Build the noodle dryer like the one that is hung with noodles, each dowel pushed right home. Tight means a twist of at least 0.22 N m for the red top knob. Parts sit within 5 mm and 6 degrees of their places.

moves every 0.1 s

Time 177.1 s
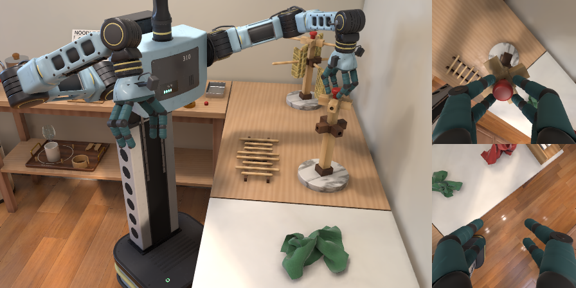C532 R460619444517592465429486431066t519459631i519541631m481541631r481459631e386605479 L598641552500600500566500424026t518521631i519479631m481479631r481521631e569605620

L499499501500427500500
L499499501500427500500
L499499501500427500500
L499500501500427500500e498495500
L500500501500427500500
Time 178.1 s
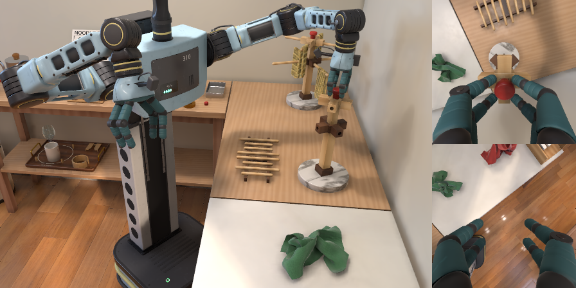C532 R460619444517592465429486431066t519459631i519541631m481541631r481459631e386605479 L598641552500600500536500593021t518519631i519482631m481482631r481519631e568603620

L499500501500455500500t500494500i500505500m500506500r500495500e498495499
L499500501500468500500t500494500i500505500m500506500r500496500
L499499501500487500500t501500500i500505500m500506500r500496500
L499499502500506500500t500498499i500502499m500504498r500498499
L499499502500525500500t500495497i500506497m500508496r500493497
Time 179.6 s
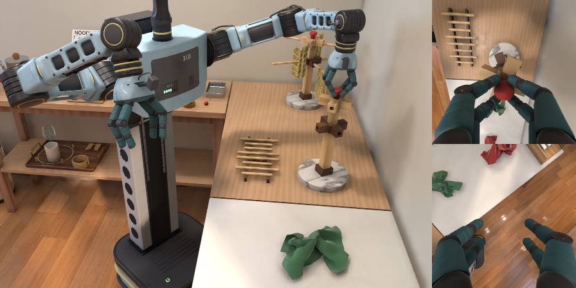C532 R460619444517592465429486431066t519459631i519541631m481541631r481459631e385605479 L598641552500600500598500482010t519513631i519487631m481488631r481513630e568605620

L499499501500573500500
L499499501500574500500
L499499501500574500500e500501499
L499499501499574500500
L499499501499573500500
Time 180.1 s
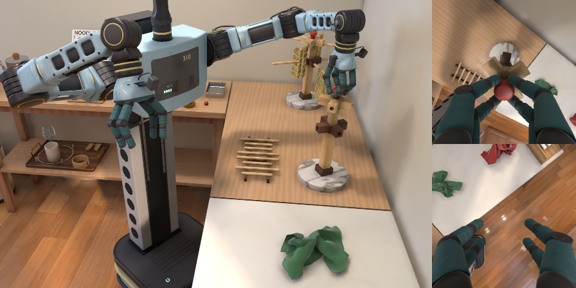C532 R460619444517592465429486431066t519459631i519541631m481541631r481459631e385605479 L598641552500600500534500406010t519513631i519487631m481488631r481513630e569606620

L499499501500573500500
L500499501500573500500
L500499501500573500500
L499499501500573500500e500501499
L499499501500573500500
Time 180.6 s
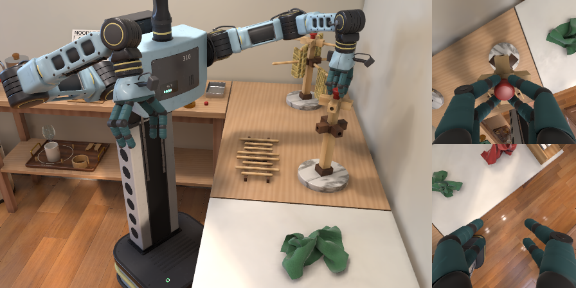C532 R460619444517592465429486431066t519459631i519541631m481541631r481459631e385605479 L598641552500600500436500423010t519513631i519487631m481488631r481513630e569607620

L499499501500573500500
L499499501500574500500
L499499501500574500500
L499500501500573500500
L499499501500572501500e500500498
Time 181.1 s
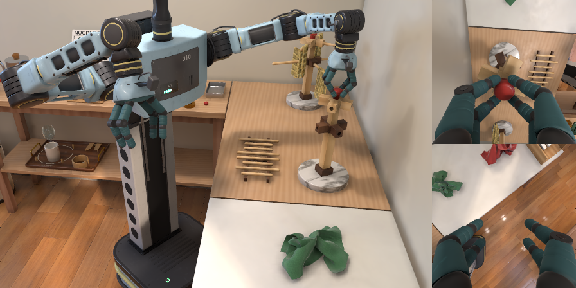C532 R460619444517592465429486431066t519459631i519541631m481541631r481459631e386605479 L598641552500600500401500516010t519513631i519487631m481488631r481513630e570609620

L499499501500566501500
L499499501500558500500
L499499501500545500500
L499499501500533500500
L499499501500520500500i501507498m501506498r501493498
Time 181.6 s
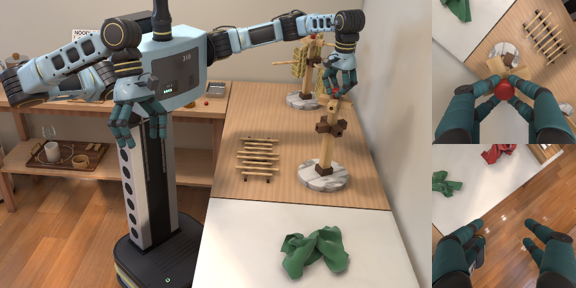C532 R460619444517592465429486431066t519459631i519541631m481541631r481459631e385605479 L598641552500600500441500581010t519513631i519487631m481488631r481513630e570609620

L499499501500510500500
Li501507497m501506498r501493497
hold
hold
Lt499497499i501505498m501505498r501495498
L499499501500498500500t500499500i500502500m500502500r500498500
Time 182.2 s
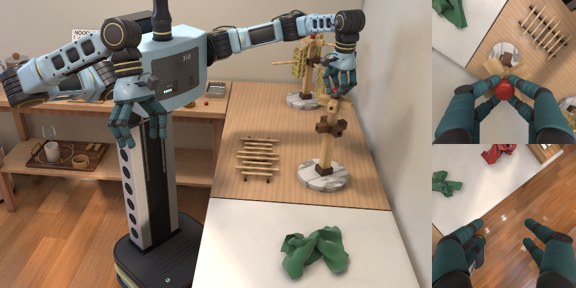C532 R460619444517592465429486431066t519459631i519541631m481541631r481459631e385605479 L598641552500600500448500586010t519514631i519487630m481488631r481513630e570609620

L499499501500492500500t500501500i500499500m500499500r500501500
L499499501500484500500t500503500i500497500m500497500r500503500
L499500501500471500500t500505500i500495500m500495500r500505500
L500500501500459500500t500507500i500493500m500491500r500507500
L500500501500445500500t500506500i500493500r500507500
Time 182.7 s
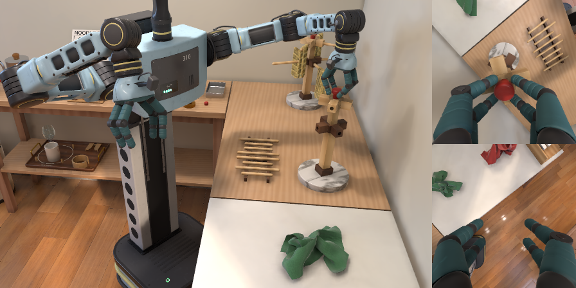C532 R460619444517592465429486431066t519459631i519541631m481541631r481459631e385605479 L598641552500600500422500562022t519520631i519481631m481482631r481519631e570609619

L499499501500435500500t500503500i500496500m500495500r500504500e499496499
L499499501500429499500m500499500
L499499501500426499500t500499500
L499499501500425499500
L499500501499425500500
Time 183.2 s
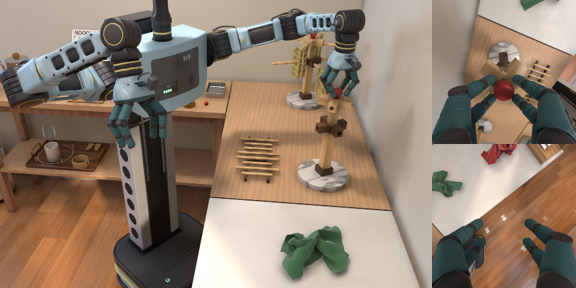C532 R460619444517592465429486431066t519459631i519541631m481541631r481459631e385605479 L598641552500600500406500467026t519521631i519479631m481479631r481521631e569608620

L499500501499425500500e499496500
L500500501500425500500
L499499501500425500500
L499499501500425499500
L499499501500425499500
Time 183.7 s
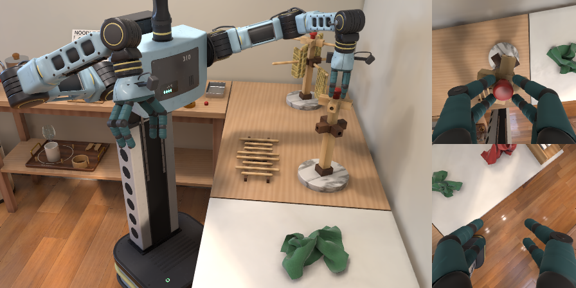C532 R460619444517592465429486431066t519459631i519541631m481541631r481459631e386605479 L598641552500600500484500401026t519521631i519479631m481479631r481521631e569607620

L500500501500424500500e499496499
L500500501500424500500
L499500501500425500500
L499499501500425500500
L499499501500425500500
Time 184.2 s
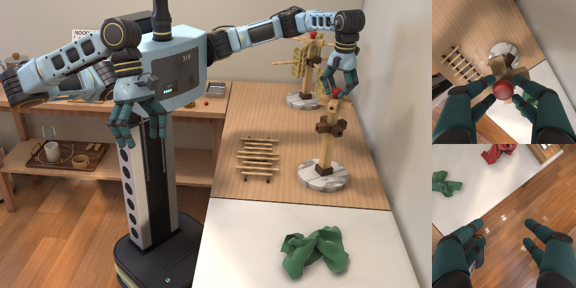C532 R460619444517592465429486431066t519459631i519541631m481541631r481459631e386605479 L598641552500600500579500439026t519521631i519479631m481479631r481521631e569606620

L499499501500425500500e498494499
L499500501500425500500
L499499501500425500500
L499499501500426500500t500496500i500504500m500505500r500496500
L500499501500432500500
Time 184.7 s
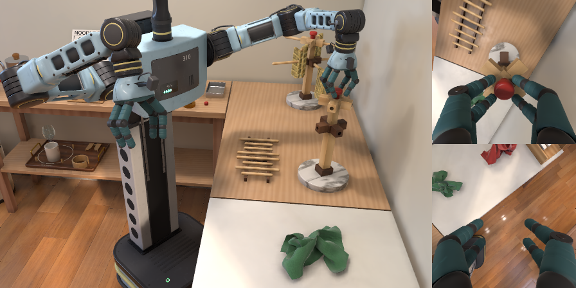C532 R460619444517592465429486431066t519459631i519541631m481541631r481459631e386605479 L598641552500600500592500539023t519519631i519480631m481481631r481520631e568604620

L500500501500441500500t500495500i500504500m500505500
L499500501500453500500t500495500i500504500m500505500r500496500
L499500501500467500500t500495500i500504500m500505500r500496500
L499499501500486500500t500495500i500504500m500505500r500496500
L499499501500505500500t500501500i500504500m500500499r500496500
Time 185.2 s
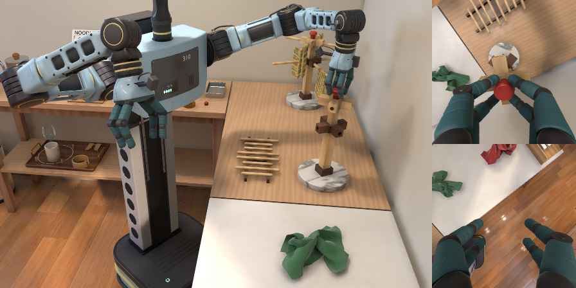C532 R460619444517592465429486431066t519459631i519541631m481541631r481459631e386605479 L598641552500600500560500580013t519514631i519485631m481486632r481515631e568603620

L499499501500524500500t500499500i500501500m500503499r500499500
L499500501500538500500t500495498i500505498m500508497r500495498
L500500501500551500500t500493497i500507497m500510496r500493497e500500499
L500500501500560500500i500508497r500492497
L499499501500565500500t499495498m500508497
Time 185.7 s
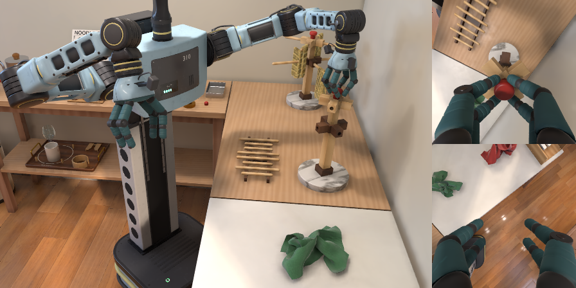C532 R460619444517592465429486431066t519459631i519541631m481541631r481459631e385605479 L598641552500600500595500530010t520512630i519486630m481488630r481513630e568604620

L499499501500568500500
L499499501500569500500
L499499501500569500500
L499499501500569500500
L499499501500569500500e500501499
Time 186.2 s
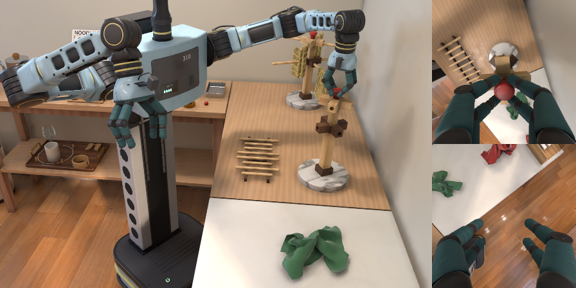C532 R460619444517592465429486431066t519459631i519541631m481541631r481459631e385605479 L598641552500600501578500438009t519512630i519487630m481488630r481513630e569606620

L499499501500569500500
L499499501500569500500
L499499501500569500500
L499499501500569500500
L499499501500569500500
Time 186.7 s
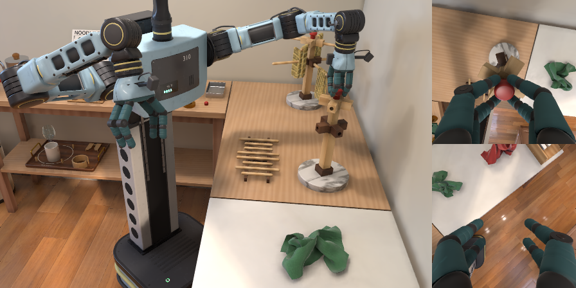C532 R460619444517592465429486431066t519459631i519541631m481541631r481459631e385605479 L598641552500600500492501400009t519512630i519487630m481488630r481513630e569607620

L499499501500568500500
L499499502500563500500e500500499
L499499502500555500500
L499499501500543500500
L499499501500532501500
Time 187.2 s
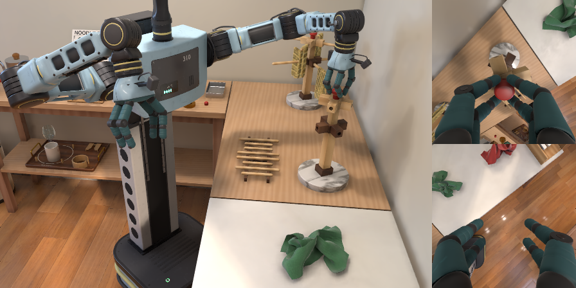C532 R460619444517592465429486431066t519459631i519541631m481541631r481459631e386605479 L598641552501600500423501436008t520511630i519487630m481489630r481513630e569607620

L499499501500519501500
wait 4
Lt499498500i500503499m500503499r500497499
Lt499500500i500499500m500499500r500501500
L499500502t500502500i500498500m500498500r500502500
L498500503t500505500i500496500m500496500r500504500
